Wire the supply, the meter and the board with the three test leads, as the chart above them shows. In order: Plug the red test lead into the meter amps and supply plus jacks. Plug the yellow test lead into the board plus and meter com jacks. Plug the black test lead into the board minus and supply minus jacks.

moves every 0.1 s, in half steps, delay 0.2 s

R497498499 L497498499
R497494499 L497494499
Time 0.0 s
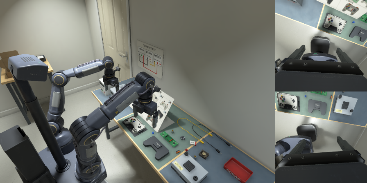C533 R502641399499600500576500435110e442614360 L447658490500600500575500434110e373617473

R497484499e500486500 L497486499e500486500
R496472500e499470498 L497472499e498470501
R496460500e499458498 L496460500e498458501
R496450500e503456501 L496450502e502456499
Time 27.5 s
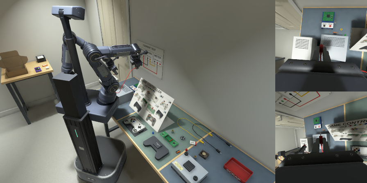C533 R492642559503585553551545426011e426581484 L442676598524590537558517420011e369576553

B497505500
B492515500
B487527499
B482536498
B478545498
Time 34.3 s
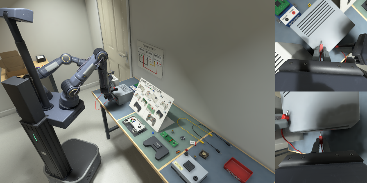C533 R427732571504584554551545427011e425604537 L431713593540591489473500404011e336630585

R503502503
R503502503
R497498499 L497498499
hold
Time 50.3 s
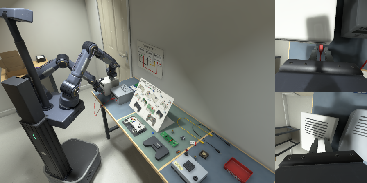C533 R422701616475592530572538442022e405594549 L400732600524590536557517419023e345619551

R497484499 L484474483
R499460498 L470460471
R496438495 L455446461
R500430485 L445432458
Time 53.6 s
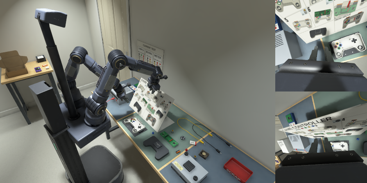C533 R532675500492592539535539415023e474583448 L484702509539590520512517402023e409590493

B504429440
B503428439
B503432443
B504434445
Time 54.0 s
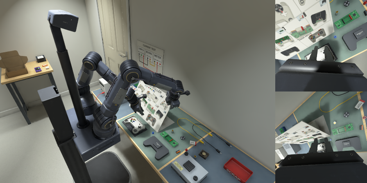C533 R554675456499592539521539410023e490583410 L508702473542590514496517402023e434590466

B504438448
B503441450
B503445454
B503450458
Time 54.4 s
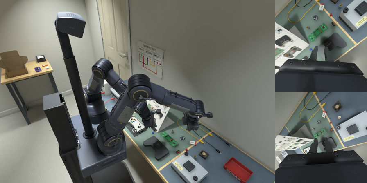C533 R570675405506592539505539408023e498583376 L528702430544590506478517404023e452590439

B503456463
B503461467
B503467473
B503473478
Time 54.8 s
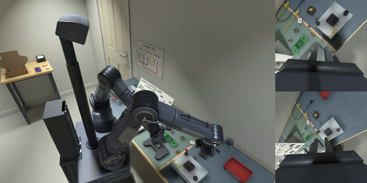C533 R575675371510592538494539408023e500583350 L536702400544590501468517407023e462590419

B502480483
B501487489
B500494495
hold
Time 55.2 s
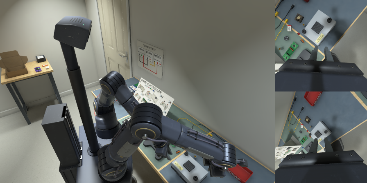C533 R576675355512592538490539408023e500583338 L539702387544590499463517409023e465590409

hold
hold
hold
hold
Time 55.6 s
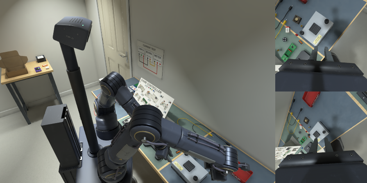C533 R576675354512592537489539408023e500583338 L539702386544590498462517409023e466590408

hold
R500498509499496498511 L506500508500502500503
R503498518500492496500 L517502519498504501500
R514498537500484491500 L536504539497508503500
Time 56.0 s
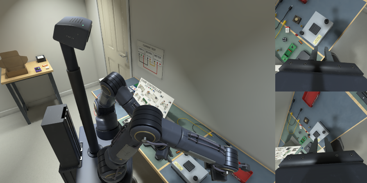C533 R576675354512592537489539408023e500583338 L539702386544590498462517409023e466590409

R522496556501476487500 L556508559497512503500
R528496571500470480500 L570510572497514503503
R529496577499466478500 L579510577495516504503
R531496580499464478500 L583512580495518504503
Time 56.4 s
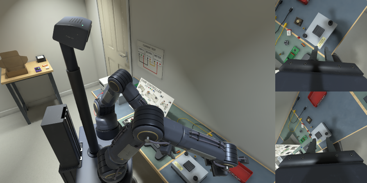C533 R581675365515591540509539408034e503584340 L550704397541591493455514412023e480590421

R533494582501464478500 L584512583495518504503
R532496580500466476500 L582510584495518504500
R530496579499466477500 L581510582495518504500
R531496580499466477500 L582512584495518504500
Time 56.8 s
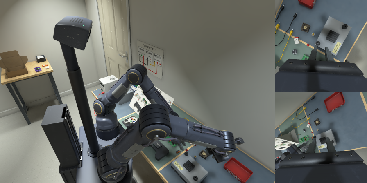C533 R588675382518588544538535415034e509586343 L569707414537592485443510419026e498596446

R532496578499468477500 L581512581494516502500
R529496577498468475500 L581512581494516502500
R530496579498466475500 L578516580494518502500
R533500582498466475500 L571528574494518502500
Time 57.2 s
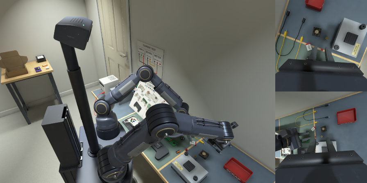C533 R595674399522585548564525427034e515590348 L587709431531592477433505426026e508610468

R535506585497466473500 L566544567494516501500
R532514580497468473500 L548558551496512500500
R529516572497470473500 L535564540497510499500
R520512550498478481500 L521548524497506499500
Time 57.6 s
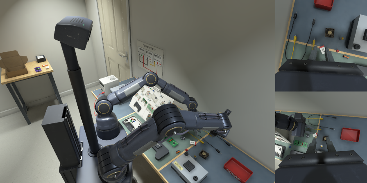C533 R603676417525582552583509446034e523597355 L601719445527592470424501435026e516630477

R509506531500488489500 L510530513
R503502512 L502512504500502500500
R499500503499498498500 L498502501
R497498499
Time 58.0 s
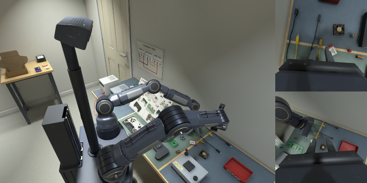C533 R606678424527580554589500455034e526600358 L604726449525591468422500437026e518640478

R497498499
hold
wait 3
R497498497 L498496496
hold
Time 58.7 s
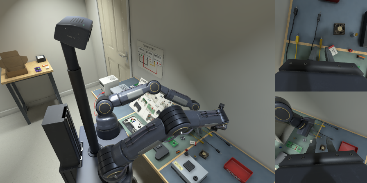C533 R606678424527580553590500455034e526601358 L604726449525591468422500437026e518640478

hold
R498500501
hold
hold
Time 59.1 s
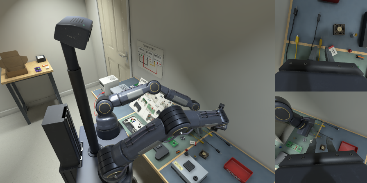C533 R606678424527580553590500455034e526600358 L604726448525591468422500437026e518640478

L499504498
L500510496
L505524491500502500500
L510536487501504497500
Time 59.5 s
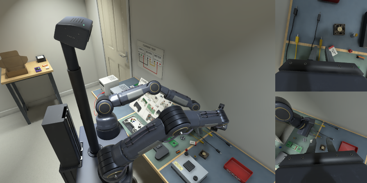C533 R606678424527580553590500455034e526601358 L604727448525591468422500437026e518641477

L510544483501506497500
L510542483
L508532488500502500500
L505522491
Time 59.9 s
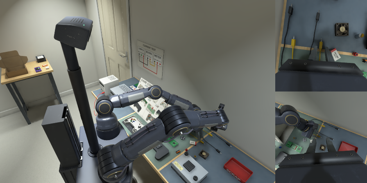C533 R606678424527580553590500455034e526601358 L607737445525591468420500440026e521650473

L502512495
L498506496
hold
hold
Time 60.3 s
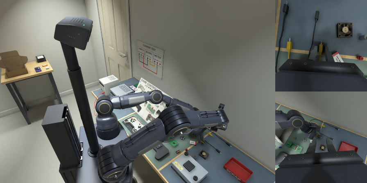C533 R606678424527580553590500455034e526601358 L608740444525591467420500440026e522655471

L498498501500500500474
hold
hold
hold
hold
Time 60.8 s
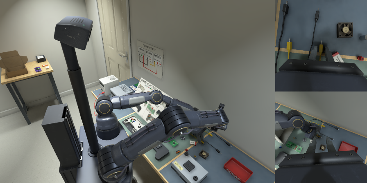C533 R606678424527580553590500455034e526601358 L608740444525591467420500440026e522655470

hold
hold
hold
hold
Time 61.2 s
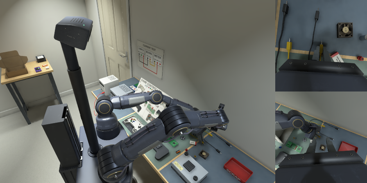C533 R606678424527580553590500455034e526601358 L608740444525591467420500440011e522655470

hold
L496492500
L496486500
L496476502
L498464501
L496450502
R498500501 L495440504499500498500
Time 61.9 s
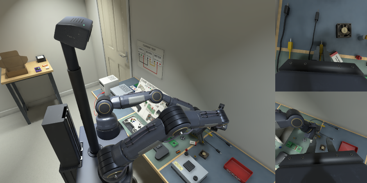C533 R606678424527580553590500455034e526601358 L608737444525591467420500440011e521651471

R499504503 L496424511498500496500
R498508505 L496410517495500493500
R499510507 L495394524494500492500
R500510509 L495388528494500492500
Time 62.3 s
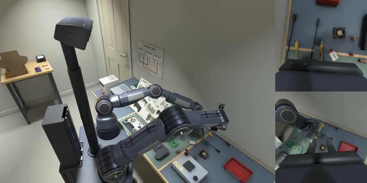C533 R606679424527580553590500455034e527601359 L608723445527591467420502440011e519639476

R501512508 L495384528494498492500
R501514508 L497382528493498490500
R501514508 L495384528493500490500
R501512508 L495384528493500490500
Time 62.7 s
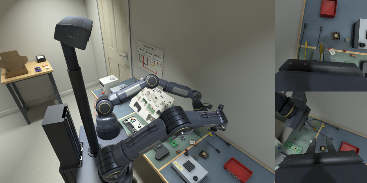C533 R607683426527580553590500455034e528603360 L608696452534586463421505439011e512625482

R501512508 L497384529493500490500
R501512508 L497382528493498490500
R501514508 L497384523493498490500
R501514508 L500382520492498486500
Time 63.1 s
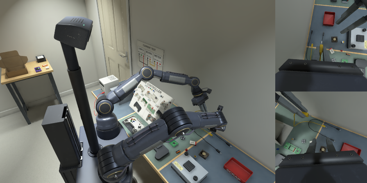C533 R608685428527580553590500456034e530605361 L607674457539582459421507439011e505616486

R502518510 L506382504488498477500
R503520512 L513378490485496470500
R502522514 L519378479481496467500
R502524514 L521378473480496463500
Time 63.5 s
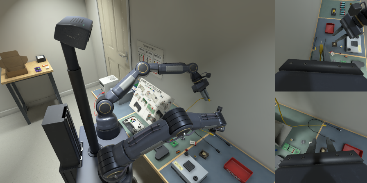C533 R609689430527580553590500456034e532608363 L608650460551573454424513437011e499608488

R505524515 L522378471479496461500
R504524514 L520378472479496461500
R504526514 L520374472478494459500
R504526514 L519374472478494459500
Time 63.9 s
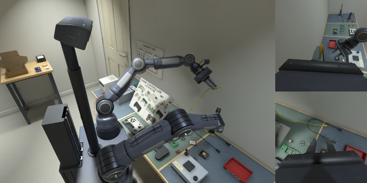C533 R610695434527580553590500456034e534612366 L614621454570546446432524431011e495605490

R504524514502502499500 L517374473478494459500
R504524514 L517376475479494461500
R506522513 L516384476480494463500
R503518512 L512400477482494469500
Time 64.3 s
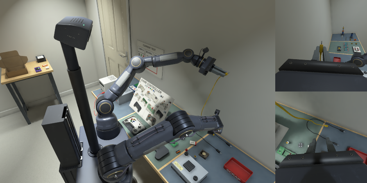C533 R611700437527580554589500455034e536617368 L618597449581519445442530425011e494604489

R501512508 L506430484488496477500
R499506503 L500458491494498485500
L498482496
hold
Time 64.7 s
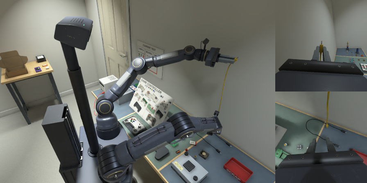C533 R612704439527580554589500455034e537619370 L621579445585497447450532419011e497605487

hold
hold
hold
hold
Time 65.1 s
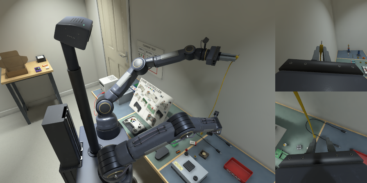C533 R612704439527580554589500455034e537619370 L621578445585495447451532419011e497605487

L497500497
hold
hold
hold
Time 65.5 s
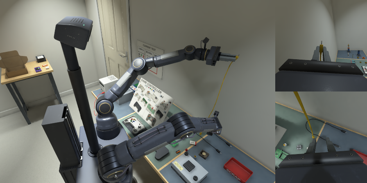C533 R612704439527580554589500455034e537619370 L621578445585495447451532419011e497605487

hold
hold
hold
hold
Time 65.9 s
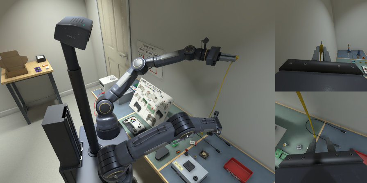C533 R612704439527580554589500455034e537619370 L621578445585495447451532419011e497605487

hold
hold
hold
hold
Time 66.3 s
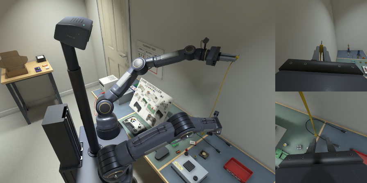C533 R612704439527580554589500455034e537619370 L621578445585495447451532419011e497605487

hold
hold
hold
hold
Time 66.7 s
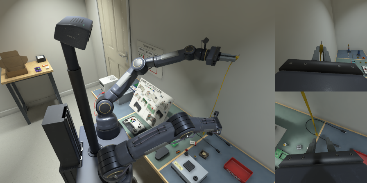C533 R612704439527580554589500455034e537619370 L621578445585495447451532419011e497605487

hold
hold
hold
hold
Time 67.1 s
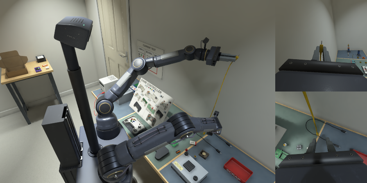C533 R612704439527580554589500455034e537619370 L621578445585495447451532419011e497605487

hold
hold
hold
hold
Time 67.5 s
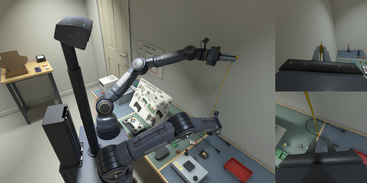C533 R612704439527580554589500455034e537619370 L621578445585495447451532419011e497605487

hold
hold
hold
hold
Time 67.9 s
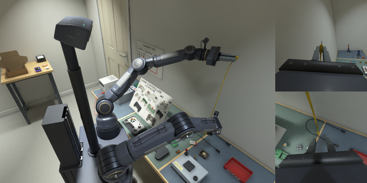C533 R612704439527580554589500455034e537619370 L621578445585495447451532419011e497605487

hold
hold
hold
hold
